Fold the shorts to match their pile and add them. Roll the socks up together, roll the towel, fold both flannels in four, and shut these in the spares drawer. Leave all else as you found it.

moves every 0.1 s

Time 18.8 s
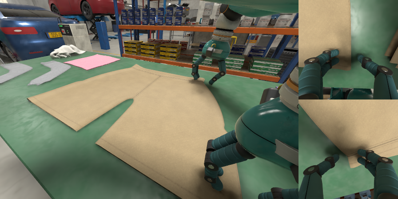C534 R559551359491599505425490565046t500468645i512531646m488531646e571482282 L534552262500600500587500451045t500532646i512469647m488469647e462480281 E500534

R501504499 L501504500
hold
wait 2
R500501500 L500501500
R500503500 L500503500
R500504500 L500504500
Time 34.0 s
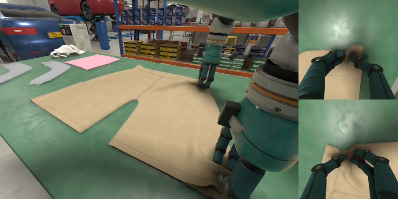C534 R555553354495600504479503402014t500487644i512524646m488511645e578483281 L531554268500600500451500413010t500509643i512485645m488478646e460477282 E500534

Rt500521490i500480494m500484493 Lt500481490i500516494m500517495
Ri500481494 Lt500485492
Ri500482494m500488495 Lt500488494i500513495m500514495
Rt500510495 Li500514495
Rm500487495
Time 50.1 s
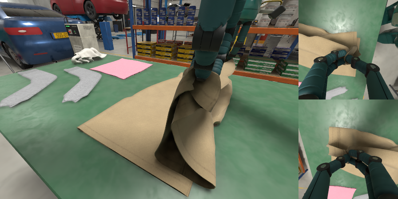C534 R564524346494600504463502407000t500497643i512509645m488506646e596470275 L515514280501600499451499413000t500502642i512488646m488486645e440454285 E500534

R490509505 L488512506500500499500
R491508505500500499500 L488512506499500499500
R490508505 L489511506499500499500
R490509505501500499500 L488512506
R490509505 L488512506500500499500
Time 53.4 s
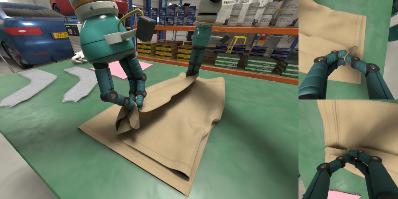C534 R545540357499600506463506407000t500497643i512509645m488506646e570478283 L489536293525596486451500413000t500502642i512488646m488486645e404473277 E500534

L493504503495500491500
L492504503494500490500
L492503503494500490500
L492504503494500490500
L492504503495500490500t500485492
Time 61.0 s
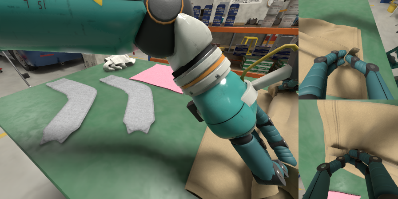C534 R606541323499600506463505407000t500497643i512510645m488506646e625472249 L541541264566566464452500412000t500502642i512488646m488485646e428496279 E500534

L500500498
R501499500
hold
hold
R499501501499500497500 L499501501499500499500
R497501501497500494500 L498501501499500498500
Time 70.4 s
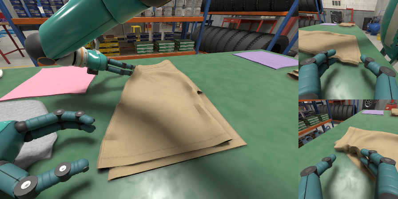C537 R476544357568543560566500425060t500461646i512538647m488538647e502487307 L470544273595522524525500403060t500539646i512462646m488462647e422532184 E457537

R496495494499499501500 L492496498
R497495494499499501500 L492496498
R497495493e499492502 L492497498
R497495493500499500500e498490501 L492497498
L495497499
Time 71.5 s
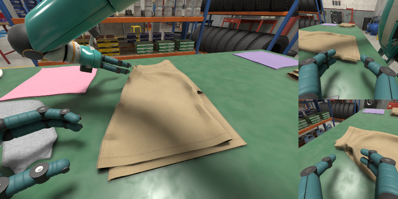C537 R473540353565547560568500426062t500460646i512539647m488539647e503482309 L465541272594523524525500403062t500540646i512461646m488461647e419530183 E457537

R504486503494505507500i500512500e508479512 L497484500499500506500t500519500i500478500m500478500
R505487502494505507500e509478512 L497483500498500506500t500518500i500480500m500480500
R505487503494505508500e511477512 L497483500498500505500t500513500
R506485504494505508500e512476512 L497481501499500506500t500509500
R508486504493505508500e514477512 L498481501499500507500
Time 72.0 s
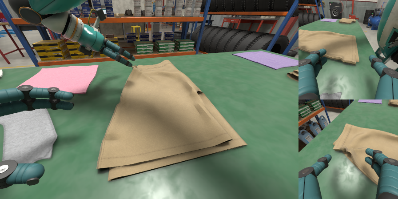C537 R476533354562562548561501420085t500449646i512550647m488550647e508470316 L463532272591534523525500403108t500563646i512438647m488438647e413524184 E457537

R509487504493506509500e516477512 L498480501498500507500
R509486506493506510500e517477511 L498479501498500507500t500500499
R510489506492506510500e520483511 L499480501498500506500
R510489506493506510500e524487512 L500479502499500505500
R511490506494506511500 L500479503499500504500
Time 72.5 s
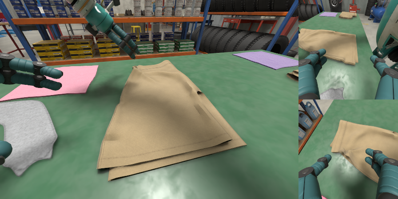C537 R481526356553578532551501414085t500449646i512550647m488551647e519459322 L463521273586546522525500403110t500564645i512437647m488438647e407516188 E457537

R513491508495506512500 L500479503499500504500
R514490509495505512500 L500479503499500504500
R515491509494505512500 L501480503499500503500
R516491510494505512500 L502480503499501503500
R517492512495505511500 L502481503499501503500
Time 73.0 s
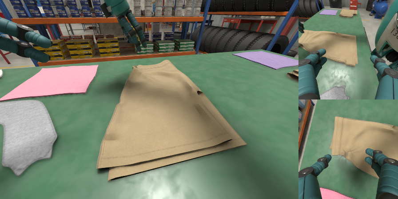C537 R488521360536591519542503409085t500449646i512550647m488551647e537455328 L463509274583552521525500403110t500565645i512437647m488438647e403509194 E457537

R518493512495505511500 L502481504499500503500
R518494511495505511500 L502482504499500503500
R518495512495505511500 L503482504499500503500
R518496512495505510500 L503484504499500503500
R517496513495505510500 L504484504499500503500
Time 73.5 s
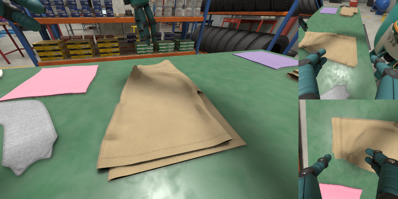C537 R498518367517598508532502405085t500449646i512550647m488551647e554453330 L464500276579558520525500403110t500565645i512437647m488438647e401501200 E457537

R517497512496504510500 L504485504500500503500
R517497512496504509500 L503486504500500503500
R516498511496504508500 L503488504499500502500
R514499509497503507500 L503490504499500502500
R508500505498502504500 L502494502
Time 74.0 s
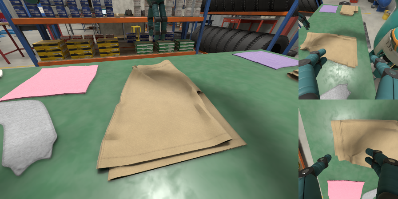C537 R506517373501600500525500403085t500449646i512550647m488551647e566454329 L466492279576562519525500403110t500565645i512437647m488437647e401494206 E457537

R503500502
R500500500500500500500
hold
R500501500
R499506500
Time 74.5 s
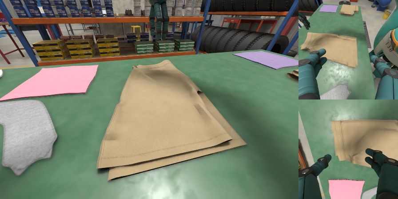C537 R507517373500600500525500403085t500449646i512550647m488551647e567454329 L466492279576562519525500403110t500565645i512437647m488437647e401494206 E457537

R498511500
R497513500
R497514500
R497515500
R497516500
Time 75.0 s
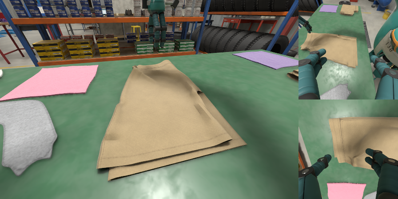C537 R506524373500600500525500403085t500449646i512550647m488551647e565457330 L466492279576562519525500403110t500565645i512437647m488437647e401494206 E457537

R497517500
R498518500
R498519500
R498519500
R498519500
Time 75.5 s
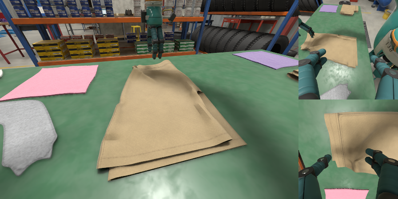C537 R504534373500600500525500403085t500449646i512550647m488551647e563462330 L466492279576562519525500403110t500565645i512437647m488437647e401494206 E457537

R498518500e496505501
R499518500e496505500
R499518500
R500517500 L500499500
R500518499
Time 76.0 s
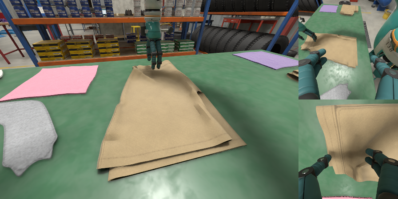C537 R504544373500600500525500403085t500449646i512550647m488551647e561467331 L466492279576562519525500403110t500565645i512437647m488437647e401494206 E457537

R500516500
R500515500
R500513500
R500511500
R500507500
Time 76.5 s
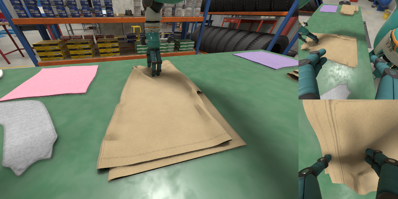C537 R504552373500600500525500403085t500449646i512551647m488551647e560471331 L466492279576562519525500403110t500565645i512437647m488437647e401494206 E457537

hold
Rt500499500m500499500
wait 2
Ri500499500
Rt500504500i500496500m500495500
R500504498t500505500i500495500
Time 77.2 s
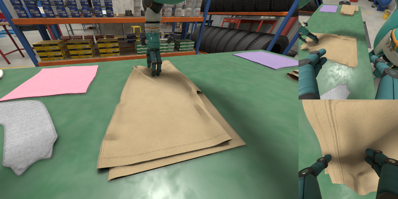C537 R504552373500600500525500403084t500449645i512550646m488550646e560471331 L466492279576562519525500403110t500565645i512437647m488437647e401494206 E457537

R501504498i500495500m500495500
R501504498i500495500m500494500
R501504497i500494500
R501504497m500494500
R501504497t500499500i500494500m500494500 L500500501
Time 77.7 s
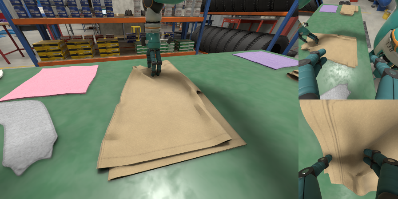C537 R504552372500600500525500403077t500451645i512545646m488545646e560470331 L466492279576562519525500403110t500565645i512437647m488437647e401494206 E457537

R502504497i500494500m500494500
R502504497m500494501
Ri500495501m500494501
R501504498i500495501
R501504497i500495500m500495500
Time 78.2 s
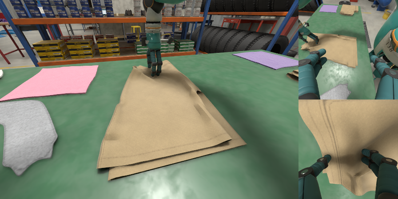C537 R504552371500600500525500403075t500448645i512540647m488540647e561470331 L466492279576562519525500403110t500565645i512437647m488437647e401494206 E457537

R502504497i500495500m500495500
Ri500495500m500495500
R501504498i500495500m500495500
R501504497i500495500m500495500
R502504497i500495500m500495500
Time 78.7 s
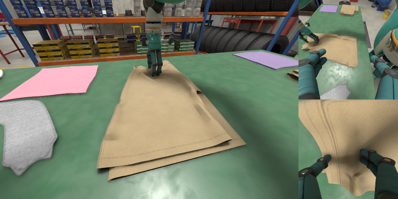C537 R504552370500600500525500403070t500448645i512535646m488536646e562470330 L466492279576562519525500403110t500565645i512437647m488437647e401494206 E457537

R502504497i500495500m500495500
hold
R501504498i500495500m500495500
R501504497
R502504497i500496500m500496500
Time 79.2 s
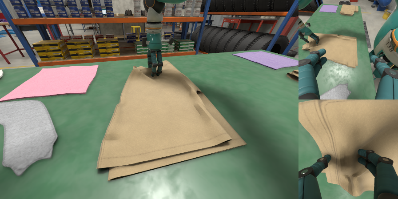C537 R505552368500600500525500403066t500448645i512531646m488531646e563469330 L466492279576562519525500403110t500565645i512437647m488437647e401494206 E457537

R502504497i500496500m500496500
Ri500496501m500496501
R501504497i500496501m500496501
R501504497i500496500m500496500
R501504497i500495500m500495500
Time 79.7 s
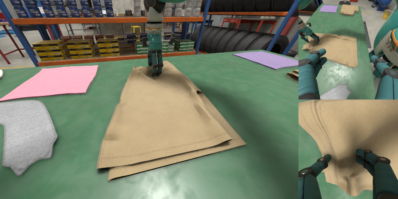C537 R505552367500600500525500403061t500448645i512526646m488527646e564469330 L466492279576562519525500403110t500565645i512437647m488437647e401494206 E457537

Ri500495500m500495500
hold
R501504500i500495500m500496500
Ri500495500m500495500
hold
Ri500495500m500496500
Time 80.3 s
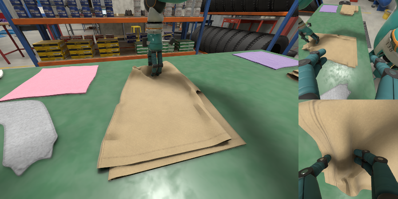C537 R505552367500600500525500403056t500448645i512521647m488521646e565469330 L466492279576562519525500403110t500565645i512437647m488437647e401494206 E457537

Ri500495500m500495500
Ri500495500
Ri500495500m500496500
Ri500495500m500495500
Ri500495500
Ri500494500m500495501
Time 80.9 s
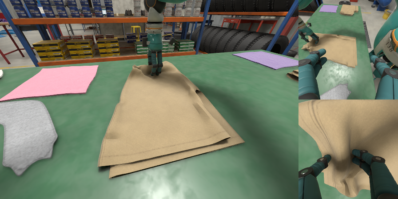C537 R505552367500600500525500403051t500448645i512517647m488516646e565469330 L466492279576562519525500403110t500565645i512437647m488437647e401494206 E457537

Rm500495500
Ri500494500m500495500
Ri500494500m500494500
Ri500494500
Ri500494500m500495500
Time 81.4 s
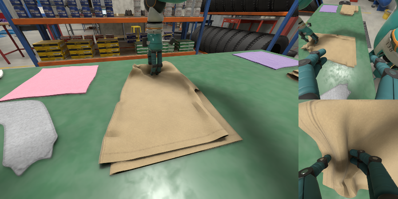C537 R505551367500600500525500403046t500448645i512511647m488511647e565469330 L466492279576562519525500403110t500565645i512437647m488437647e401494206 E457537

Ri500494500m500494500
Ri500494500
Ri500494500m500494500
Ri500494500m500494500
Rt500504501i500496500m500497500
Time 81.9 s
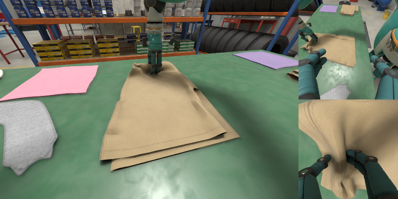C537 R505551367500600500525500403039t500448645i512505647m488504647e565469330 L466492279576562519525500403110t500565645i512437647m488437647e401494206 E457537

Rt500513500i500494497m500495497
Rt500523499i500488494m500489494
Rt500530496i500483490m500484491
Rt500525495i500483491m500484492
Rt500521495i500487494
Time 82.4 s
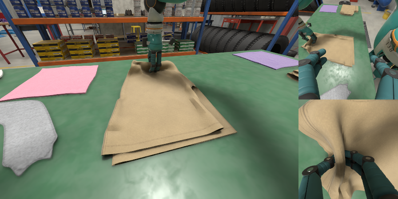C537 R505552367499600501525501403008t500468644i512494642m488493641e565469330 L466492279576562519525500403110t500565645i512437647m488437647e401494206 E457537

Rt500518495m500491496
Rt500518495
Rt500518495
R501502500t500518495
R501502501
R501501502
R500501502t500518495
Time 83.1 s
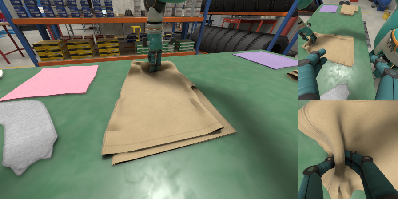C537 R505551367500600500525500403006t500470644i512493643m488493643e565469330 L466492279576562519525500403110t500565645i512437647m488437647e401494206 E457537

hold
R501502501
hold
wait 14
R501498499
R501493498
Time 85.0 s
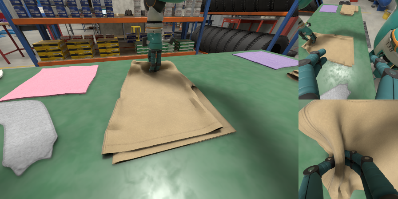C537 R505551367500600500525500403006t500471644i512493643m488493643e565469330 L466492279576562519525500403110t500565645i512437647m488437647e401494206 E457537

R501490497e503491500
R502489496t500517495
R501488496
R501488495
R502487495
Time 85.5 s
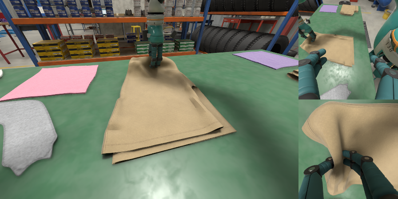C537 R506545365500600500525500403005t500472644i512493643m488493643e567464330 L466492279576562519525500403110t500565645i512437647m488437647e401493206 E457537

R501487495
R501487494
R502488493
R502487493
R502487493
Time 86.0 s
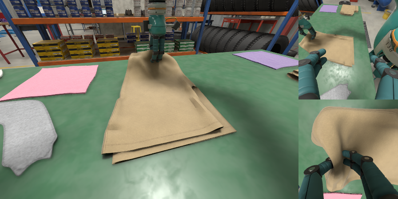C537 R507538361500600500525500403005t500472644i512493643m488493643e571461329 L466492279576562519525500403110t500565645i512437647m488437647e401494206 E457537

R502487492
R502487492
R503486492
R503487491
R502487491
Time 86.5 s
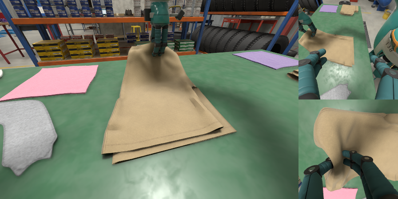C537 R508530357500600500525500403005t500472644i512493643m488493643e574457328 L466492279576562519525500403110t500565645i512437647m488437647e401494206 E457537

R502487491
R502488490
R503488490
R503489491
R502489491
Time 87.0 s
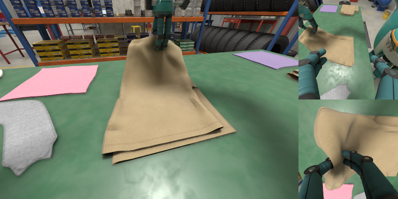C537 R509524352500600500525500403005t500472644i512493643m488493643e578453327 L466492279576562519525500403110t500565645i512437647m488437647e401494206 E457537

R502489491
R503490491
R503491491e505492497
R502492491
R502492491
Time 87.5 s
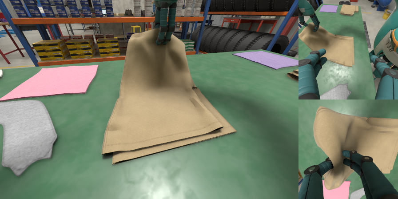C537 R511518346500600500525500403005t500472644i512493643m488493643e581450325 L466492279576562519525500403110t500565645i512437647m488437647e401494206 E457537

R502493493
R501496496
hold
hold
hold
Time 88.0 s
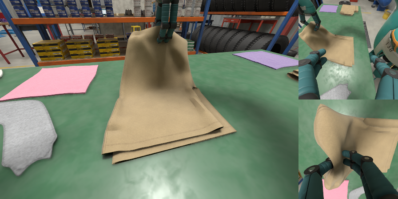C537 R511517344500600500525500403005t500472644i512493643m488493643e582449325 L466492279576562519525500403110t500565645i512437647m488437647e401494206 E457537

hold
hold
hold
hold
R500499500
R501496498501500500500
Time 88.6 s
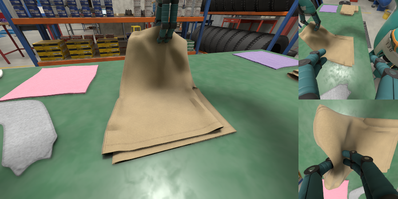C537 R511517344500600500525500403005t500472644i512493643m488493643e582449325 L466492279576562519525500403110t500565645i512437647m488437647e401494206 E457537

R502491494502500501500
R502487490503500501500
R503486488503500501500
R504485488503500501500
R503484488504500501500
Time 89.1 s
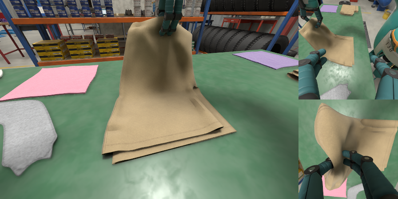C537 R513510339498600505525505403005t500472644i512493643m488493643e586446322 L466492279576562519525500403110t500565645i512437647m488437647e401494206 E457537

R503483488504500501500
R503482488504500501500
R503481488504500501500
R503481488504500501500
R504480488504500501500
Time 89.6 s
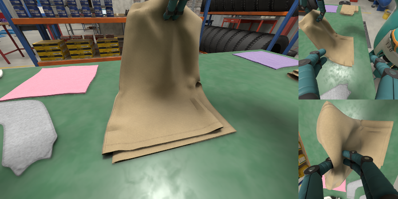C537 R514501333496599513524513404005t500472644i512493643m488493643e590443319 L466492279576562519525500403110t500565645i512437647m488437647e401494206 E457537

R503479489504500501500
R502478491504500501500
R502477492504500501500
R502478494504500501500
R501478496505500501500
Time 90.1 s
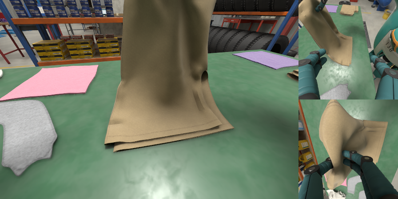C537 R515489328494598521524522405005t500472644i512493643m488493643e592439317 L466492279576562519525500403110t500565645i512437647m488437647e401494206 E457537

R500477498505500501500
R500476499505500501500
R500476499505500501500
R501476499506500501500
R501476500506500502500
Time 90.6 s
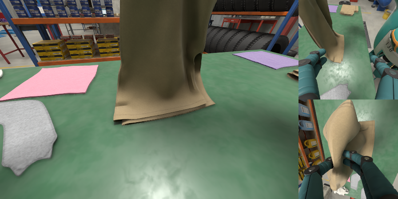C537 R516476327492595531524532408005t500472644i512493643m488493643e592437316 L466492279576562519525500403110t500565645i512437647m488437647e401494206 E457537

R501477500506500502500e502493496
R502477500506500501500e500491496
R502476500505500501500e499494498
R501476500505500501500
R501478500505500501500
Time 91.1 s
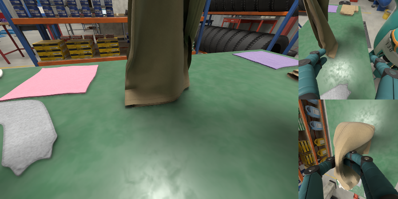C537 R517463327490591540523541412005t500472644i512493643m488493643e592433315 L466492279576562519525500403110t500565645i512437647m488437647e401494206 E457537

R502478500506500502500
R502478499506500502500m500490494
R502478499505500501500
R502479500504500501500
R502480501504500501500
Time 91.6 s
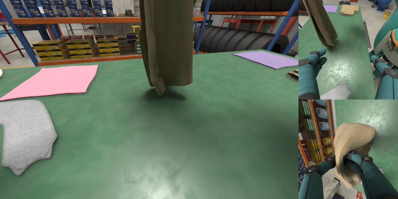C537 R518451328487587548521550416005t500472644i512493643m488493643e591431314 L466492279576562519525500403110t500565645i512437647m488437647e401493206 E457537

R502481500505500501500
R502482500505501501500
R502483500504501501500
R501488500
R500495500501500500500
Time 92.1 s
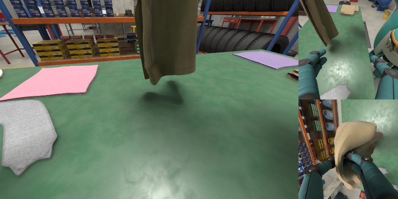C537 R519442328486583554520556419004t500472644i512493643m488493643e589429314 L466492279576562519525500403110t500565645i512437647m488437647e401493206 E457537

hold
hold
hold
hold
hold
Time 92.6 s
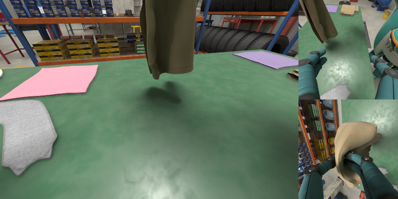C537 R519442328486583554520556420004t500472644i512493643m488493643e589429314 L466492279576562519525500403110t500565645i512437647m488437647e401493206 E457537

hold
E500499
E499486
E497458
E495425
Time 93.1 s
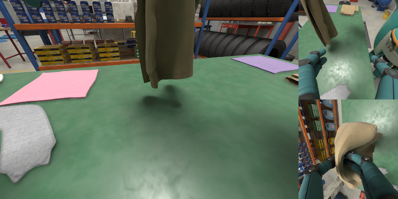C534 R518443328486583554521556420004t500472644i512493643m488493643e589430314 L466493278576562520525500403110t500565645i512437647m488437647e401495205 E457534

E493399
E492389
E492399
E494427
hold
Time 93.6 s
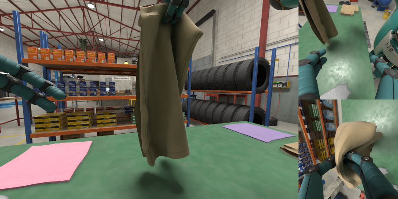C503 R514458329484583554524556421004t500472644i512493643m488493643e585445319 L464508277575562523529500404110t500565645i512437647m488437647e402510202 E454503

hold
hold
hold
hold
hold
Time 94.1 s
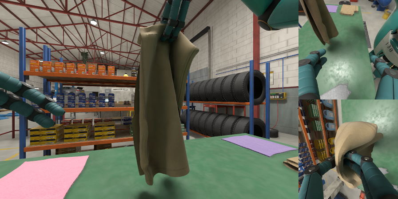C500 R513459330484583554524556421004t500472644i512493643m488493643e584446320 L464509278575562523530500405110t500565645i512437647m488437647e402511202 E454500

hold
hold
hold
hold
hold
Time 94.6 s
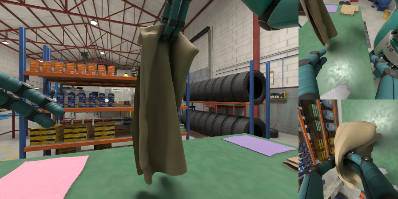C500 R513459330484583554524556421004t500472644i512493643m488493643e584446320 L464509278575562523530500405110t500565645i512437647m488437647e402511202 E454500

hold
hold
hold
hold
hold
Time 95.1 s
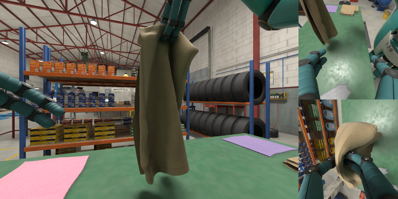C500 R513459330484583554524556421004t500472644i512493643m488493643e584446320 L464509278575562523530500405110t500565645i512437647m488437647e402511202 E454500

hold
hold
hold
hold
hold
